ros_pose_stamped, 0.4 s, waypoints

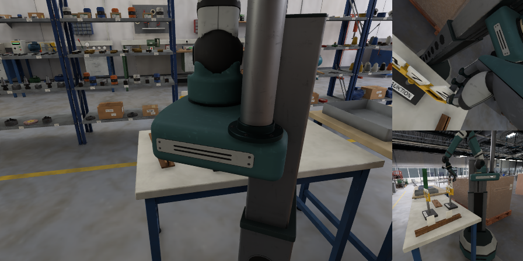R 149 -320 321, 24 -18 -96, -49 83 -28, 0, tips 13 29 125, 22 43 118, 5 44 113. Base. Camera -104 546 552, 34 -85 -39, -93 -37 -1
pose: {position: {x: 0.1486, y: -0.3203, z: 0.3206}, orientation: {x: -0.267, y: 0.952, z: -0.119, w: 0.091}}
gripper: {position: 0.0000}
thumb: {thumb_x: 0.0135, thumb_y: 0.0290, thumb_z: 0.1249}
index: {index_x: 0.0219, index_y: 0.0434, index_z: 0.1182}
middle: {middle_x: 0.0050, middle_y: 0.0436, middle_z: 0.1131}
base: {forward: 0.0000, left: 0.0000, turn_left: 0.000}

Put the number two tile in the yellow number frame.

pose: {position: {x: 0.1486, y: -0.3203, z: 0.3166}, orientation: {x: -0.266, y: 0.952, z: -0.119, w: 0.092}}
thumb: {thumb_x: 0.0146, thumb_y: 0.0414, thumb_z: 0.1218}
index: {index_x: 0.0208, index_y: 0.0404, index_z: 0.1166}
middle: {middle_x: 0.0050, middle_y: 0.0405, middle_z: 0.1112}
base: {forward: 0.0007, left: 0.0000, turn_left: 0.001}
